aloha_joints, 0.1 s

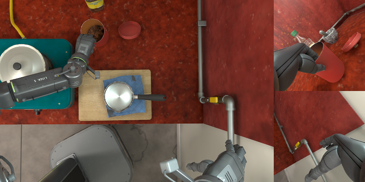R joints 133 8 -113 94 94 -68 84, 514 55 1197, 0 0 -100, 100 0 0, 81, tips 13 -10 103, 18 89 104, 3 90 105, -11 90 102, -24 88 86. L joints -23 46 -5 95 -24 -51 95, 386 521 750, 23 26 -94, -61 -71 -35, 0, tips 13 -34 105, 17 -45 106, 4 -45 105, -10 -48 102, -23 -61 92. Torso joints 767. Camera 424 236 1700, 3 3 -100, 88 -47 1
[-0.394, 0.797, -0.093, 1.654, -0.414, -0.883, 1.651, 0.00, 0.013, -0.034, 0.105, 0.017, -0.045, 0.106, 0.004, -0.045, 0.105, -0.010, -0.048, 0.102, -0.023, -0.061, 0.092, 2.314, 0.139, -1.966, 1.640, 1.647, -1.184, 1.467, 1.00, 0.013, -0.010, 0.103, 0.018, 0.089, 0.104, 0.003, 0.090, 0.105, -0.011, 0.090, 0.102, -0.024, 0.088, 0.086, 0.767]

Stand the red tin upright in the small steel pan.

[-0.417, 0.818, -0.071, 1.703, -0.390, -0.911, 1.635, 0.00, 0.017, -0.068, 0.086, 0.016, -0.026, 0.097, 0.004, -0.038, 0.101, -0.010, -0.044, 0.100, -0.023, -0.060, 0.092, 2.314, 0.139, -1.967, 1.641, 1.647, -1.184, 1.468, 1.00, 0.013, -0.010, 0.103, 0.018, 0.089, 0.104, 0.003, 0.090, 0.105, -0.011, 0.090, 0.102, -0.024, 0.088, 0.086, 0.767]
